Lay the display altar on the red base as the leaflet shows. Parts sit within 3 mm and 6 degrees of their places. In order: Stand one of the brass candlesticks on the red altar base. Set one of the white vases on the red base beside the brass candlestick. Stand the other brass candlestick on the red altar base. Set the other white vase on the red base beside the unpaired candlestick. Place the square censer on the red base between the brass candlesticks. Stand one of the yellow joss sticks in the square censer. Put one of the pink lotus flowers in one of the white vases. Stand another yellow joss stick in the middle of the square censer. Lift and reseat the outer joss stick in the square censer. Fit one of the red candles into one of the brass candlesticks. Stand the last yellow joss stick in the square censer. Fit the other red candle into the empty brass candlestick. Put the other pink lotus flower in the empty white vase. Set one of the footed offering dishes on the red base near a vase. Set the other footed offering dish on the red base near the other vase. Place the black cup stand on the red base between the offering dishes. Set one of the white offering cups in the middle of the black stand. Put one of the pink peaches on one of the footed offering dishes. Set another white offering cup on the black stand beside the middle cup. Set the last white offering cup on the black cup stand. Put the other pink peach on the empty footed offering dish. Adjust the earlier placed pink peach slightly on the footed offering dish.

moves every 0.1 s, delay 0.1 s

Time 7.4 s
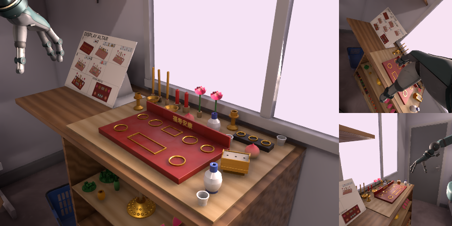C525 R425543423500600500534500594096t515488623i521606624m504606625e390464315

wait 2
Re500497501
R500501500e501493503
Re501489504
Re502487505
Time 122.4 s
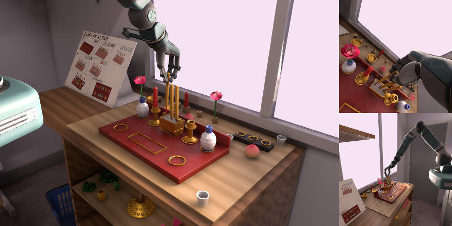C525 R502570477499600503570499571002t515538624i524556625m506553626e448449412

R503500499500501500500
R505499499
hold
R501500499
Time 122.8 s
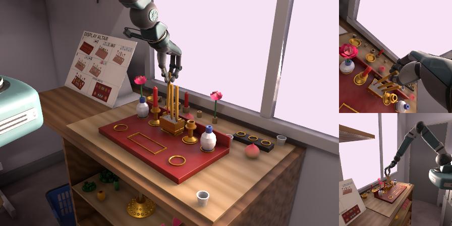C525 R504569476499600503571499571002t515538624i524556625m506553626e448449411

hold
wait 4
R499501500
R498503500
R498504500
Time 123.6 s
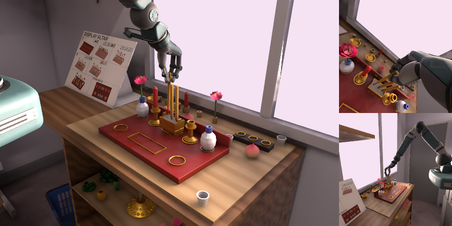C525 R503570476499600503571499571002t515538624i524556625m506553626e448449412

R499504500
R500505500
R500506500
R500505500
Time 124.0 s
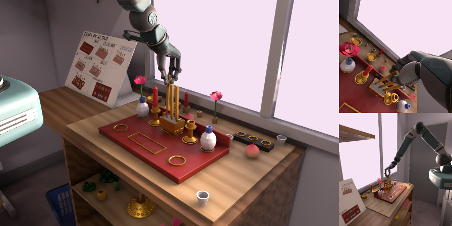C525 R503572476499600503571499571002t515538624i524556625m506553626e449450413

R500503500
hold
hold
R501504500
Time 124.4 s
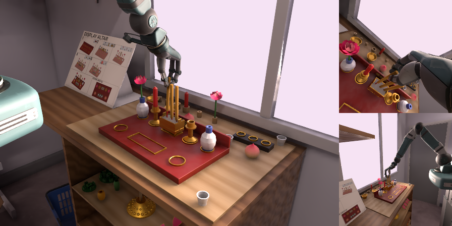C525 R503573476499600503571499571002t515538624i524556625m506553626e450451413

R500507500
R497508499499497498500
R495507498499494496500
R496506499
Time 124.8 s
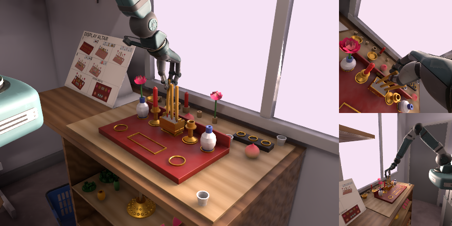C525 R502576476501600502568498573002t515538624i524556625m506553626e450452414

R498506499500499499500
hold
hold
hold
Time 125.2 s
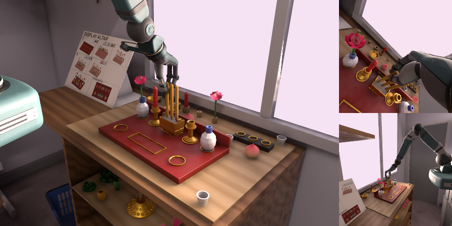C525 R502578476503600502567497574002t515538624i524556625m506553626e451453415

Rt501502500i500499500
Rt500501500i500499500
Rt500498500i500502500m500502500
Rt500495500i500504500m500505500
Rt500491500i501509500m500513500
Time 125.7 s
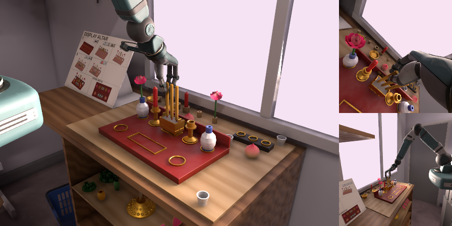C525 R502578476503600502567497574006t515535624i524558626m506555626e451453415

Rt500493500i500507500m500511500
Rt500497500i499504500m500506500
Ri499500500
R500494500
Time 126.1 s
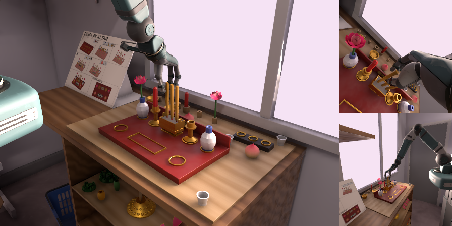C525 R502578476503600502567497574020t515529625i524565626m506565626e451453415

R500484500499500500500
R497476502499499501500t500494500i500505500m500505500
R493471506499498501500
R498479517
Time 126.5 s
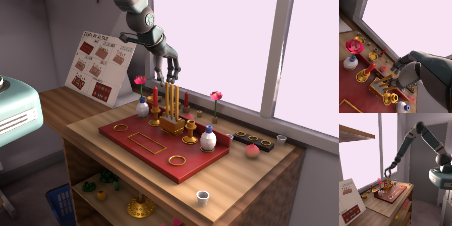C525 R500569477502600501566498575028t515525625i524568626m506569626e446448411

R512497533500498500500
R522510544500498500500
R524515547500498501500
R522517545500498500500
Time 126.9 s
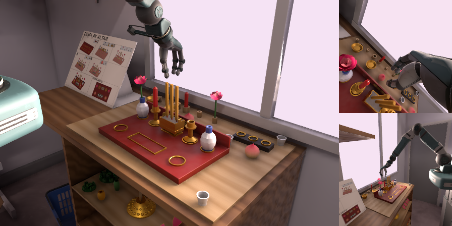C525 R508570494501600500563499577031t515524625i524569626m506570626e451456420

R520519544501498500500
R519524544
R518528542500499500500
R516531539500498500500
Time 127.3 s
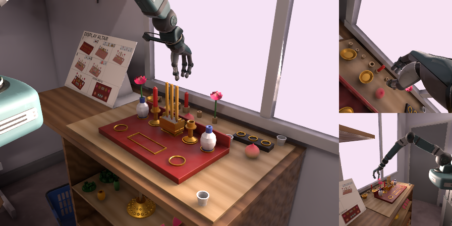C525 R516580512500600500561500579031t515524625i524569626m506570626e458474432

R515532536
R511530528
R506526516501500500500
R503517506
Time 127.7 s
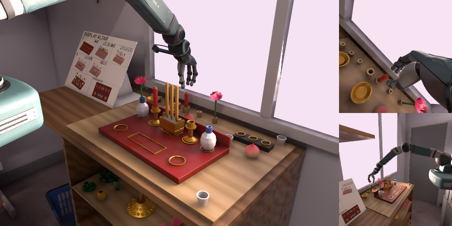C525 R521593524499600500560501580031t515524625i524569626m506570626e462494439

R501507501
hold
hold
hold
R500509500
